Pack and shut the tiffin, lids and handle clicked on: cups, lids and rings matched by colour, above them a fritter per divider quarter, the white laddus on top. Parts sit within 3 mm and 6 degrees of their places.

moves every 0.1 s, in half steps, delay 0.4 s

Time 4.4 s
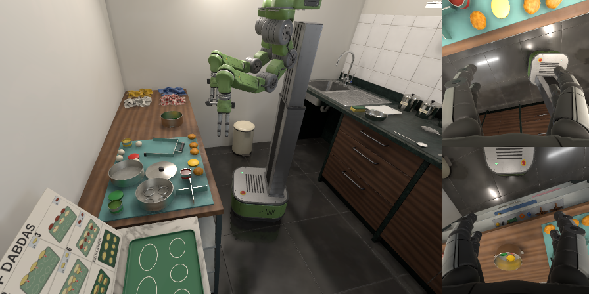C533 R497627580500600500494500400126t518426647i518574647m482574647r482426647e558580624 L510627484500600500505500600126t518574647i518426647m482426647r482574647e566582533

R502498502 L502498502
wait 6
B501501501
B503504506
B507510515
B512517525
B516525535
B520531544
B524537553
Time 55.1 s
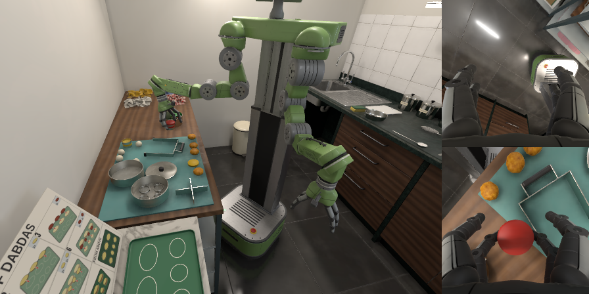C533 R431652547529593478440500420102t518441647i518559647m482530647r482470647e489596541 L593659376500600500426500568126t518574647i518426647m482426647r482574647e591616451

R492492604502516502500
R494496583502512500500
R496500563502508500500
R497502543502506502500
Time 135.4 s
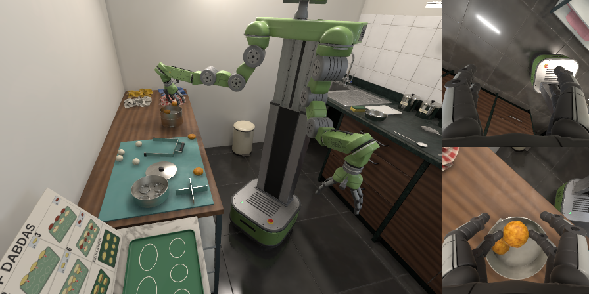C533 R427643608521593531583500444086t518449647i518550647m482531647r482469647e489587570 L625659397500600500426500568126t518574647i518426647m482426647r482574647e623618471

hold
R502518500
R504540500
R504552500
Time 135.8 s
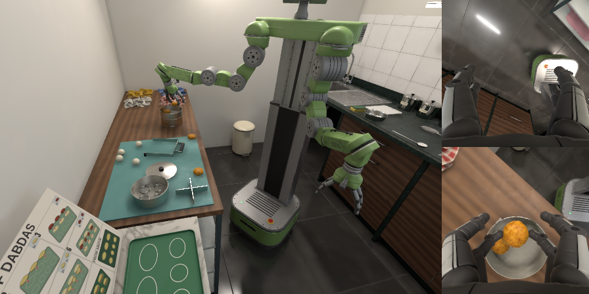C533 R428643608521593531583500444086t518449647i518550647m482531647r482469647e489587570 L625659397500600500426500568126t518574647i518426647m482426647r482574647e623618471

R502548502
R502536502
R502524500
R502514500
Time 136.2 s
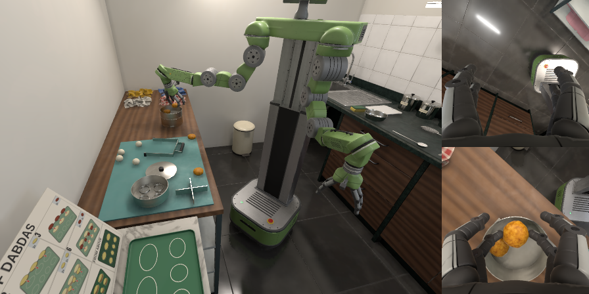C533 R428649608522593531583500444086t518449647i518550647m482531647r482469647e489590570 L625659397500600500426500568126t518574647i518426647m482426647r482574647e623618471

R502508500
R504504500
R504502500
hold
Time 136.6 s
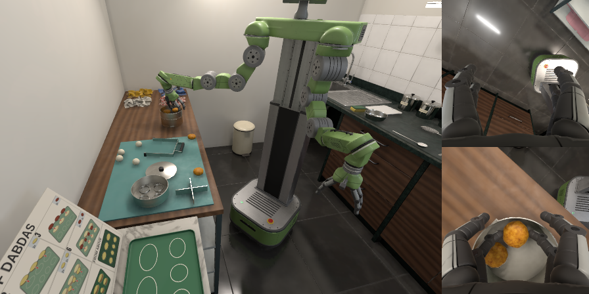C533 R428656608522593531583500443086t518449647i518550647m482531647r482469647e489594570 L625659397500600500426500568126t518574647i518426647m482426647r482574647e623618471

hold
Rm500505500r500495500
hold
Rm500506501r500495501
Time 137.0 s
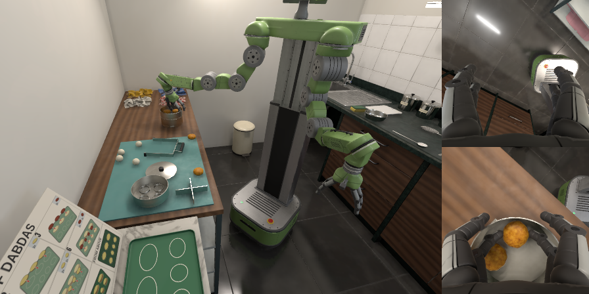C533 R428657608521593531583500444086t518449647i518550647m482531647r482470647e489594570 L625659397500600500426500568126t518574647i518426647m482426647r482574647e623618471

Rm500505500r500496500
Rm500503500r500498500
Rm500501499
Rr500500499
hold
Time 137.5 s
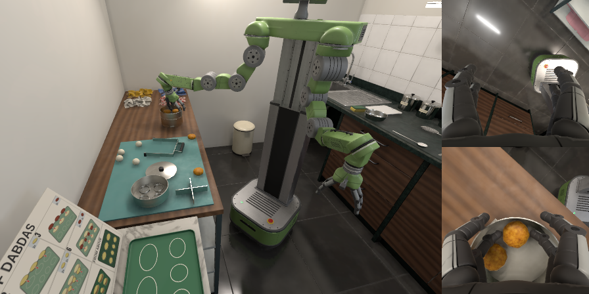C533 R428657608521593531583500444086t518449647i518550647m482537647r482464648e489594570 L625659397500600500426500568126t518574647i518426647m482426647r482574647e623618471

hold
R502472500
R504446498
R508420487498496500500
R521416471498492500500
R539438437500486500500
R555474407500482498500
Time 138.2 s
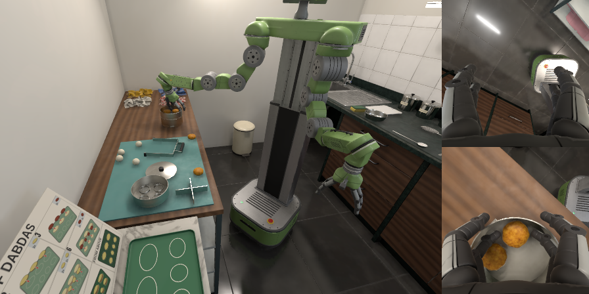C533 R428652608521593531583500444086t518449647i518550647m482538647r482464647e490592570 L625659397500600500426500568126t518574647i518426647m482426647r482574647e623618471

R561502390500478498500
R563514388500474498500
R563520390500472498500
R563520390500472498500e574530461 Le500498500
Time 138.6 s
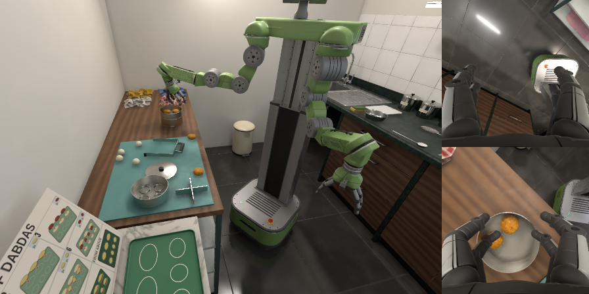C533 R434640596517593533588501452086t518449647i518550647m482538646r482464647e500590563 L625659397500600500426500568126t518574647i518426647m482426647r482574647e623618471

R563520390500472498500
R561522390500474498500
R558530398500476498500
R552538411498480498500
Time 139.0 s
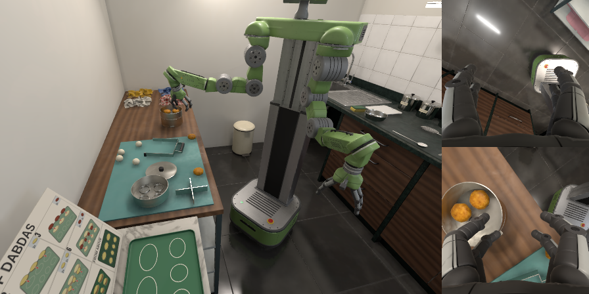C533 R447643572510593536595501470086t518449647i518550647m482538646r482464647e517596554 L625659397500600500426500568126t518574647i518426647m482426647r482574647e623617471

R538546435498484498500
R523548459498488498500
R513542478
R505530491500496498500
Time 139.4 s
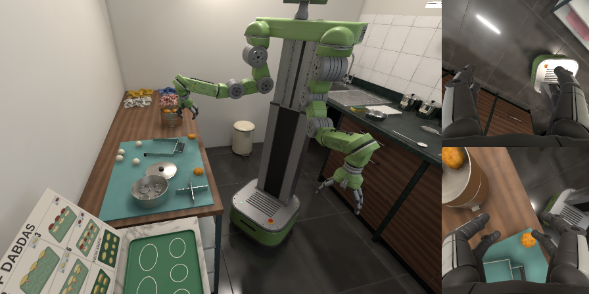C533 R458649551504593538599501487086t518449647i518550647m482538646r482464647e529601549 L625660397500600500426500568126t518574647i518426647m482426647r482574647e623617471

R502518498
R502512500
R502508502
R502504502
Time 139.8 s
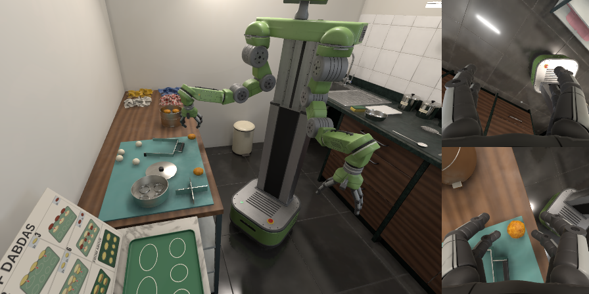C533 R462657545502593537600500493086t518449647i518550647m482538646r482464647e532605549 L625659397500600500426500568126t518574647i518426647m482426647r482574647e623617471

hold
hold
hold
hold
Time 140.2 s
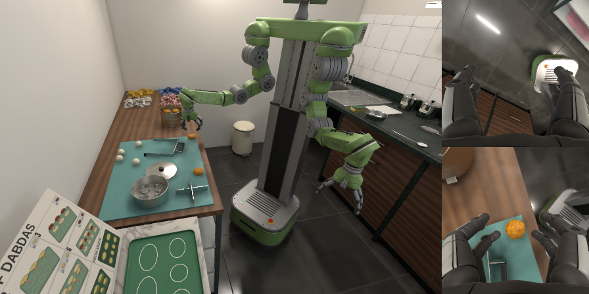C533 R462659545503593538600500494086t518449647i518550647m482538646r482464647e532606549 L625659397500600500426500568126t518574647i518426647m482426647r482574647e623617471

R498500502
hold
R500500504
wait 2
R500518500
R500536500
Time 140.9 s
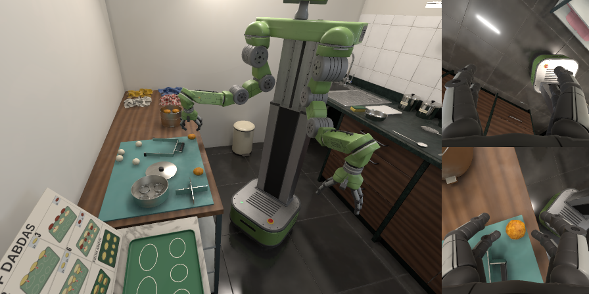C533 R461660545503593538600500494086t518449647i518550647m482538646r482464647e532606549 L625659397500600500426500568126t518574647i518426647m482426647r482574647e623617471

R500542500498498502500
R500540500
R502534502
R502522502500500500500
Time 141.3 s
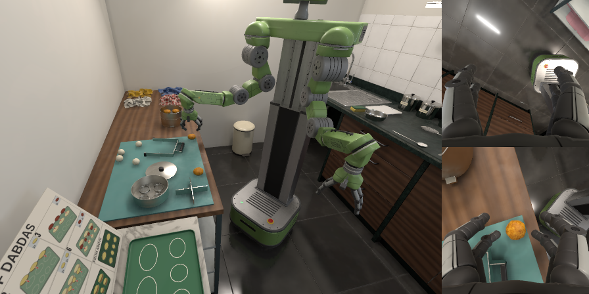C533 R461662545503593538600499494086t518449647i518550647m482538646r482464647e532608548 L625659397500600500426500568126t518574647i518426647m482426647r482574647e623617471

R502514502
R500510500
R500506500
hold
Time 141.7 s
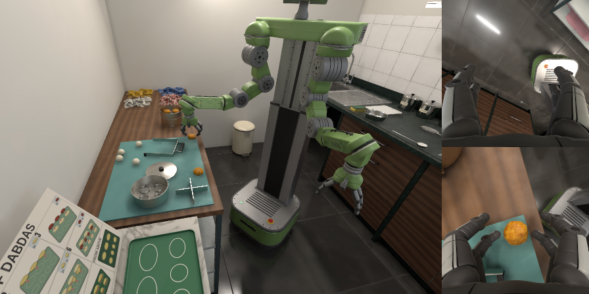C533 R461671545502593537600500495086t518449647i518550647m482538646r482464647e532612549 L625659397500600500426500568126t518574647i518426647m482426647r482574647e623617471

R502500502
hold
Rm500496500r500504500
hold
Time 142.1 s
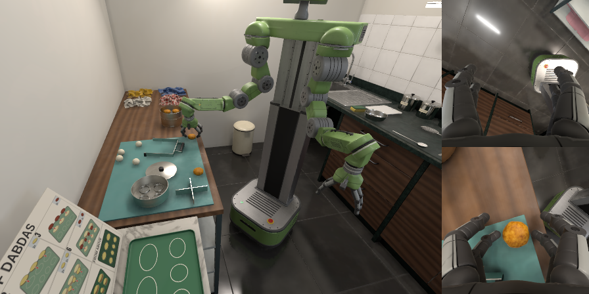C533 R461672545502593537600500495086t518449647i518550647m482538646r482464647e532613549 L625659397500600500426500568126t518574647i518426647m482426647r482574647e623617471

Rm500496500r500504500
Rm500496500r500504500
Rm500496500r500504500
Rm500496500r500504500
Rr500504500
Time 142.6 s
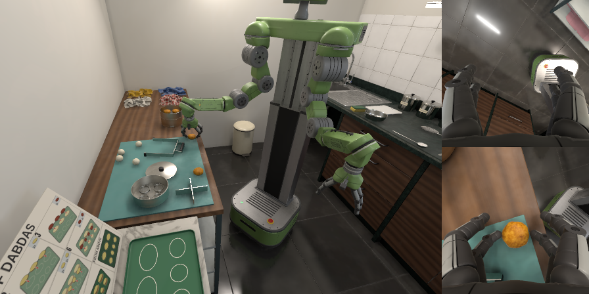C533 R461672545502593537600500495086t518449647i518550647m482533647r482468647e532613549 L625659397500600500426500568126t518574647i518426647m482426647r482574647e623617471

hold
hold
Rm500496500
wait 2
R500474504500508500500
R497448508500520500500
R489430522500540500500
R482428536500558500500
R474436548500568500500
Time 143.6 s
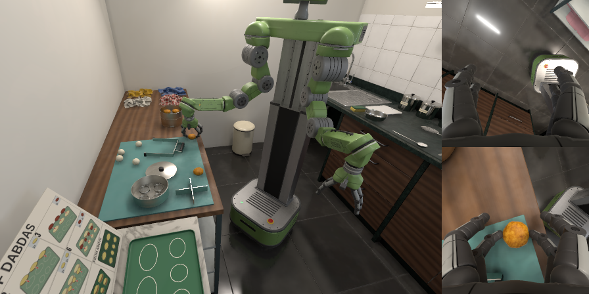C533 R462672545502593537600500494086t518449647i518550647m482532647r482469647e532612549 L625660397500600500426500568126t518574647i518426647m482426647r482574647e623617471

R468450552500570500500e435448510
R466460554500570500500e433444516 Le500498500
R468468554500570500500
R470474552500570500500
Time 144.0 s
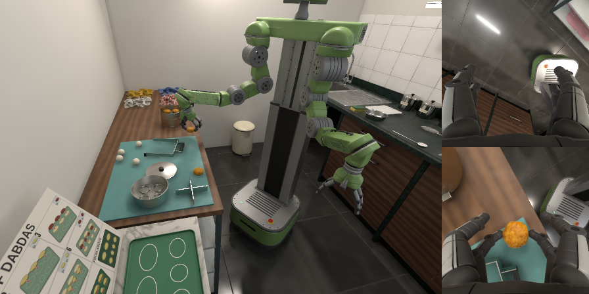C533 R459658550514593534593500462086t518449647i518550647m482532647r482469647e523603549 L625660397500600500426500568126t518574647i518426647m482426647r482574647e623617471

R468472550500570500500
R468472550500568500500
R468472550502568500500
R466472550502568502500
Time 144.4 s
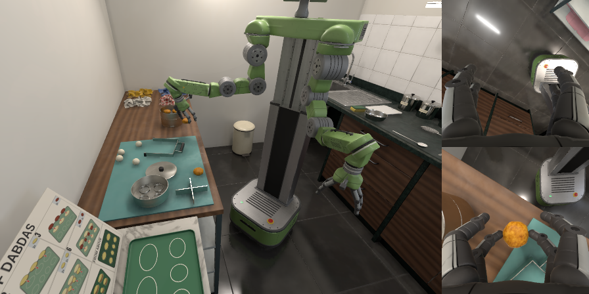C533 R452650560529593523562500421086t518449647i518550647m482531647r482470647e509594553 L625660397500600500426500568126t518574647i518426647m482426647r482574647e623617471

R464472553500570502500
R462472555500568502500
R459474557500568502500
R460484555500558502500
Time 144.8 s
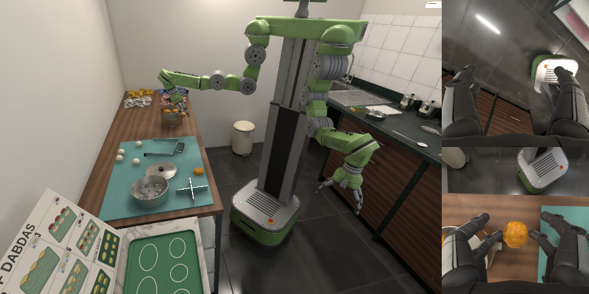C533 R445645570538592506515500401086t518449647i518550647m482531647r482470647e497586561 L625659397500600500426500568126t518574647i518426647m482426647r482574647e623617471

R466494550500548502500
R478506535500532502500
R488512518500520502500
R497512506500512502500e497510506 Le500502500
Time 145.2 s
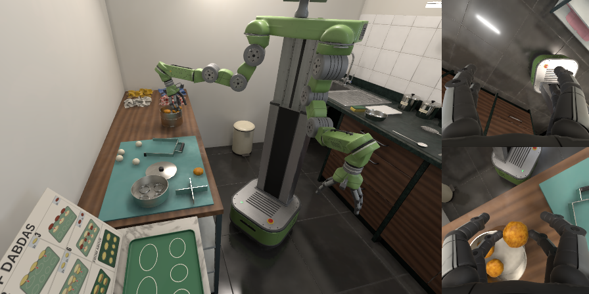C533 R436640582536593487466500406086t518449647i518550647m482531647r482470647e488581572 L625659397500600500426500568126t518574647i518426647m482426647r482574647e623617471

R500508502e500506502
R502506500500504502500e500506500
R502504500
R502500502
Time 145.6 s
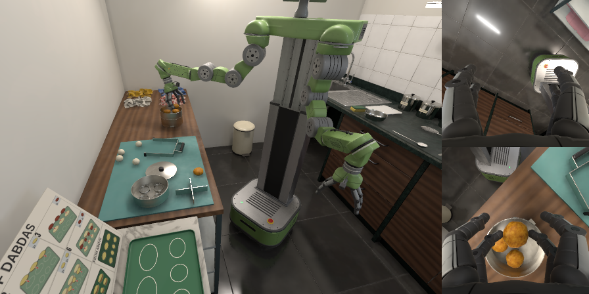C533 R432641588532593480446500416086t518449647i518550647m482531647r482470647e485583577 L625659397500600500426500568126t518574647i518426647m482426647r482574647e623617471

hold
hold
hold
hold
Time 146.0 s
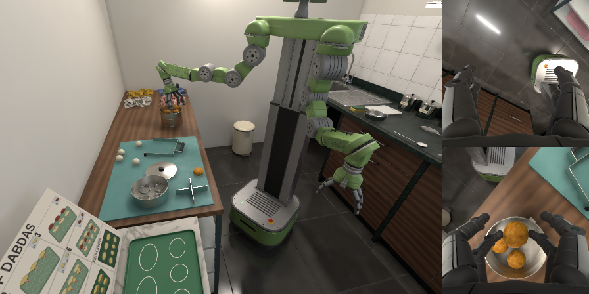C533 R431643588531593479444500417086t518449647i518550647m482531647r482470647e485584577 L625659397500600500426500568126t518574647i518426647m482426647r482574647e623618471

hold
R504496500
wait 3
R504520500
R504540500e500526498
R504552500e500526498
R502548500e498528500 Le500494502
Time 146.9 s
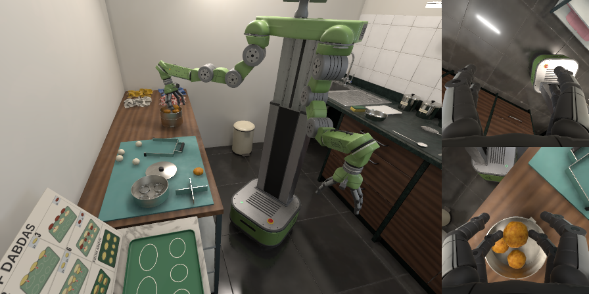C533 R432643588531593479444500417086t518449647i518550647m482531647r482470647e486584577 L625659397500600500426500568126t518574647i518426647m482426647r482574647e623618471

R502538500
R502522500
R502514500
R504510500
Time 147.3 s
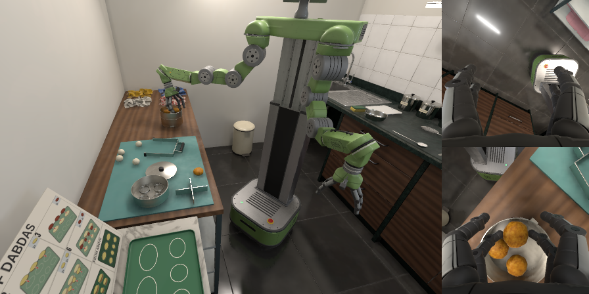C533 R432653588531593479444500417086t518449647i518550647m482531647r482470647e485589577 L625659397500600500426500568126t518574647i518426647m482426647r482574647e623617471

R502504500
hold
hold
hold
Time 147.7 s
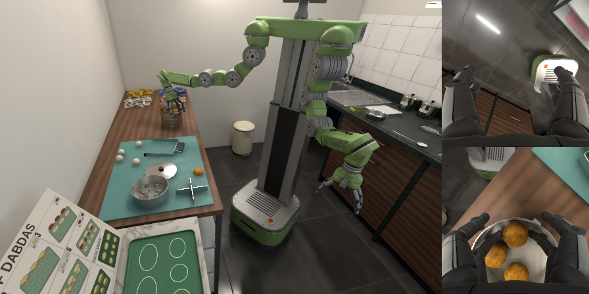C533 R432657588531593479444500417086t518449647i518550647m482531647r482470647e485592577 L625659397500600500426500568126t518574647i518426647m482426647r482574647e623617471

Rm500505500r500495500
hold
Rm500506500r500495500
Rm500504500r500496500
Rr500498500
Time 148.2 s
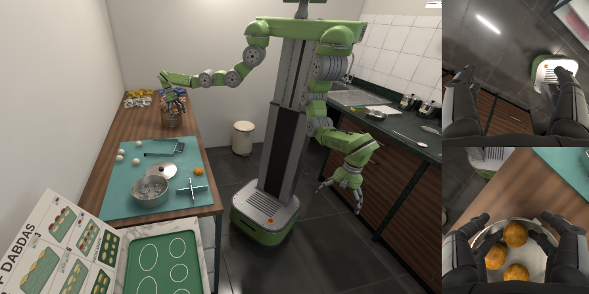C533 R432657588531593479444500417086t518449647i518550647m482532647r482469647e485592577 L625659397500600500426500568126t518574647i518426647m482426647r482574647e623617471

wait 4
R504474500
R504448498
R510428483m500500499
R520426461500498500500
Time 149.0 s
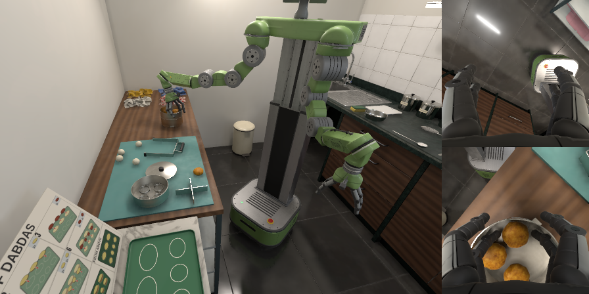C533 R432657588531593479444500417086t518449647i518550647m482537647r482464647e485592577 L625659397500600500426500568126t518574647i518426647m482426647r482574647e623617471

R531452426500496498500
R542484396500494498500
R546506382500492498500e549510440 Le500502500
R546512382500492498500
